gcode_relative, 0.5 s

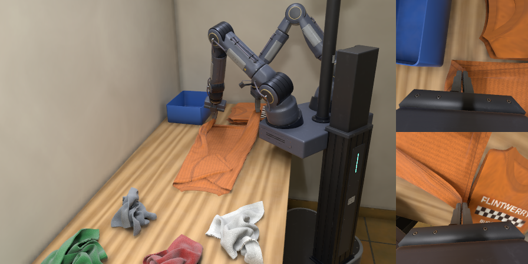R 374 20 110, 0 0 -100, 92 -40 0, 3. L 529 195 68, 37 -18 -91, -75 -64 -18, 3. Base. Camera -960 1239 809, 77 -48 -41, -55 -83 -5

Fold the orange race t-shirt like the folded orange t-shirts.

T1 G91 G1 X6.1 Y2.7 Z0.1 A0.0 B0.2 C3.0 S0.0
T2 G91 G1 X-3.0 Y-29.1 Z-28.2 A2.3 B-2.6 C-0.1 S5.4
